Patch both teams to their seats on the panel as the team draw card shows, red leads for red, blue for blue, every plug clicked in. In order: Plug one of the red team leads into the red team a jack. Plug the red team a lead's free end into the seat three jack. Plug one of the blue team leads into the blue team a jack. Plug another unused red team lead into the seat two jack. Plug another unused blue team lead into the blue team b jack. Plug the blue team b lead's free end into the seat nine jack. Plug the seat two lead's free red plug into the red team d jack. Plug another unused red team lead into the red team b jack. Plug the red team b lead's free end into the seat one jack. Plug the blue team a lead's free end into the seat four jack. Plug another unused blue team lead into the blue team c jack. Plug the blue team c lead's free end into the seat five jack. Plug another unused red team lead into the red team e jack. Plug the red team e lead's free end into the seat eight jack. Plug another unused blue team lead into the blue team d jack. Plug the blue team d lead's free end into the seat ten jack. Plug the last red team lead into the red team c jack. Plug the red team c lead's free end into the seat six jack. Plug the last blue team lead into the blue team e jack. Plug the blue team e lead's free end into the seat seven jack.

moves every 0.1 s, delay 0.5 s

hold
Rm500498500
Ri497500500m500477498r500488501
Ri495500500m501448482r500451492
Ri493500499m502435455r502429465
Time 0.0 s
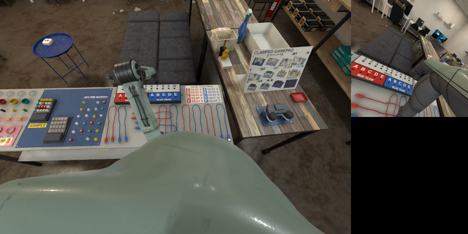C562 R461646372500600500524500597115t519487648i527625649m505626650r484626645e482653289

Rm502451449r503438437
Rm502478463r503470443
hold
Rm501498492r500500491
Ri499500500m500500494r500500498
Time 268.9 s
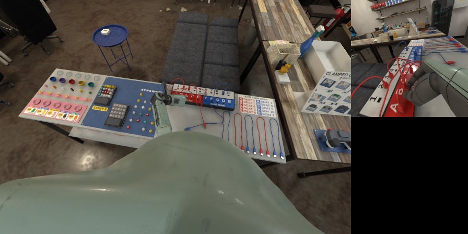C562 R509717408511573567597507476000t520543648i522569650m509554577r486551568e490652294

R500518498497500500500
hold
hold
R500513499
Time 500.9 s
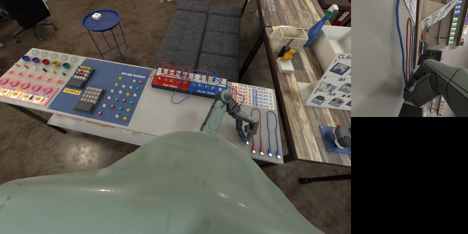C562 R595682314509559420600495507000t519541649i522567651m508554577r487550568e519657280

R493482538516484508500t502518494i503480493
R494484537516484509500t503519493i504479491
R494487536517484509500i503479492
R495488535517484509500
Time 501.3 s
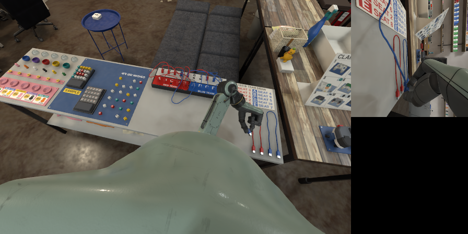C562 R594667323515572433597501523001t519541649i522567651m508554575r487552568e520656282

R495489535517483509500
R495491535518483509500
R495493535518484509500
R495494536517484509500
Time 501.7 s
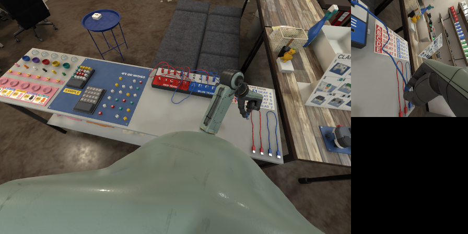C562 R590658344519590460586504550000t519541648i523567651m508554575r487552568e523653287

R496496537517483509500
R496498538517483510500
R495501540518484510500
R496503542518484509500
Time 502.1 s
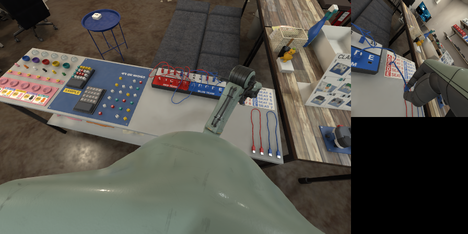C562 R588654359515598485572500569000t519541648i522567651m508554575r487552568e526652287

R496506543517485509500
R496508543516486509500
R496512537513488507500
R498517527510491505500
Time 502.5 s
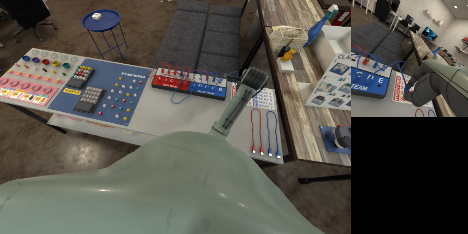C562 R585652376502599512553489584000t519541648i522567651m508554575r487552568e531651287

R499520515507495504500
R500521505505498503500
R501514501
R500506500
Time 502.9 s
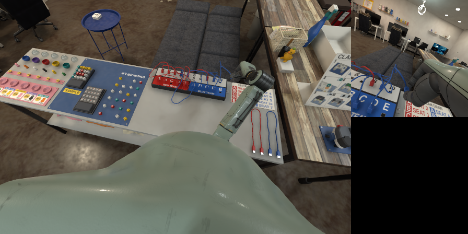C562 R582653397484593534534473590000t519541648i522567651m508554575r487552568e537648289

R500501500500500500500t503513496i502485494
Rt503509498i502490497r500500499
R500500500
hold
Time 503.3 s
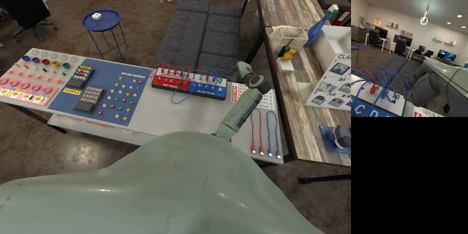C562 R581660405475587542526465590000t519541648i522567651m508554575r487552568e538646290

hold
hold
hold
R499500500
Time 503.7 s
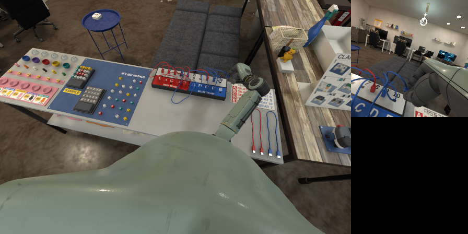C562 R581662405475587542526464590001t519541648i522567651m508554575r487552568e538647290

hold
hold
hold
R499509501500500503500t502511497i501488496
R498519502500500506500
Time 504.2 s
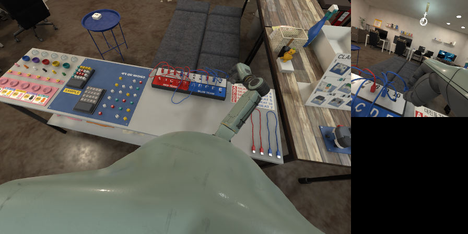C562 R581662405475587542527464590001t519541649i522567651m508554575r487552567e538647290

R496521503500500505500
R494516504
R492510504
R490505503
R489503503
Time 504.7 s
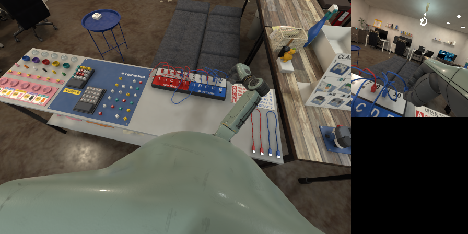C562 R580665405472586542528465590001t519541649i522567651m508554575r487552567e538647290

R489502502
R493503501
R497504500
R498503499
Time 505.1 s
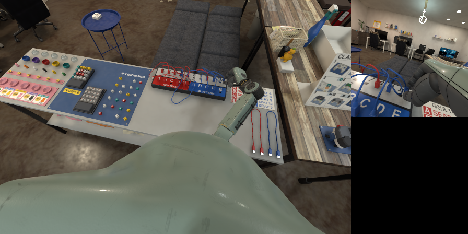C562 R577671407469585542529466590001t519541649i522567651m508554575r487552567e536648289

R497502498
R497501498500500501500
R497501499498501503500
R500502500495502508500
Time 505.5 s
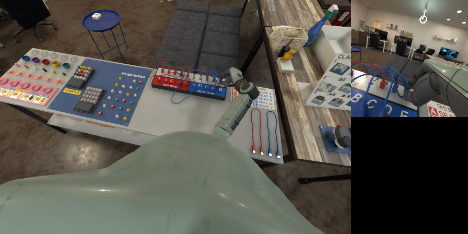C562 R574672408469585542529466590001t519541649i522567651m508554575r487552567e535649289

R503502502492503513500t504514496i502486495r500500501
R506503504490505515500t504516495i503483494
R506504504490506515500t504518494i503481493
R505503503492504512500t505521493i504479492
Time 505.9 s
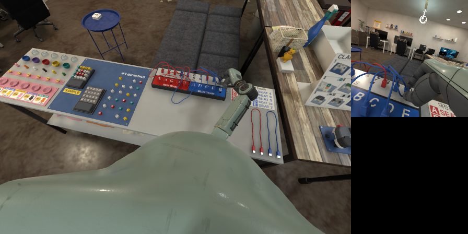C562 R573673407468585542529467590001t518541649i522567651m508554575r487552567e534649289

R505504503494500509500t505523492i504477490
R505506504493495507500t505523492i504476490
R505507505492492506500
R504507505493493504500
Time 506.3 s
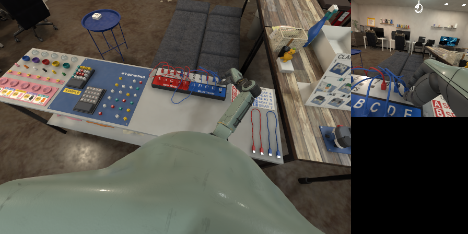C562 R573673408456583536538481590001t518541649i522567651m508554575r487552567e538646292

R502504505495496503500t504520493i497479491
R501502504496499502500t504518494i494482492r500500499
R501502504496501500500t505520493i494480491
Rt502523492i496478490
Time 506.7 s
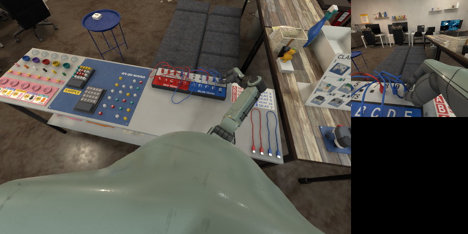C562 R575674410444578527540497592000t520541649i523567651m508554575r487552568e544639299

R500503501t503524492i502476490
hold
hold
hold
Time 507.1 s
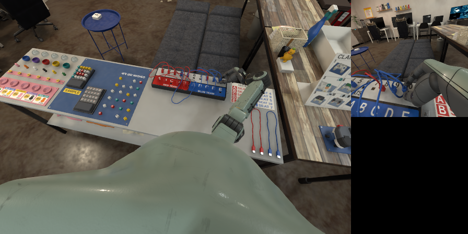C562 R576675411437576516534508594000t519541649i530565651m508554575r487552568e550630306

hold
R500502499503500499500t506530489i505473487m500500501r500500501
R499503497505500498500t508539483i508464480
R499504497505501497500t508541482i508462479
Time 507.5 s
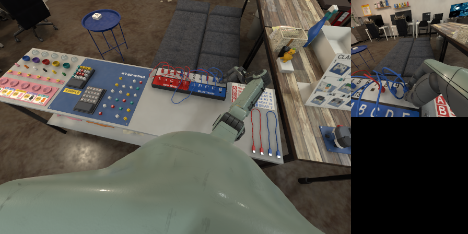C562 R576675411437577515534510593001t517540649i522565650m508554575r487552567e550629307

R499504498504500497500
R500506499501500500500t508541481
R501508500499500503500
R501508500
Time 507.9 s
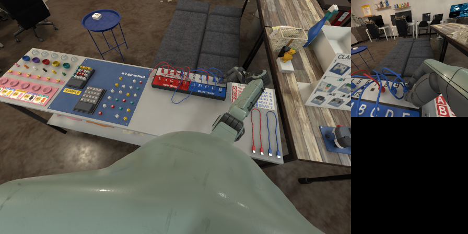C562 R576675411438577516534508594001t517540649i522565650m508554575r487552567e550630306

R500507499500500499500
R499507499
hold
hold
